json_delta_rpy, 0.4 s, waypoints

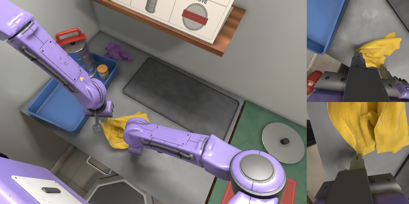R 350 41 40, 2 1 -100, 94 33 2, 2. L 352 212 106, 0 1 -100, 52 -85 -1, 2. Base. Camera 219 -79 798, 40 22 -89, 55 -84 4

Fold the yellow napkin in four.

{"right": {"position": {"x": 14.0, "y": -23.2, "z": 47.7}, "rotation": {"roll": -0.3, "pitch": 1.0, "yaw": -3.7}, "grip": 0.00}, "left": {"position": {"x": 7.2, "y": -3.9, "z": 23.6}, "rotation": {"roll": -0.6, "pitch": 0.4, "yaw": 18.6}, "grip": 0.00}}
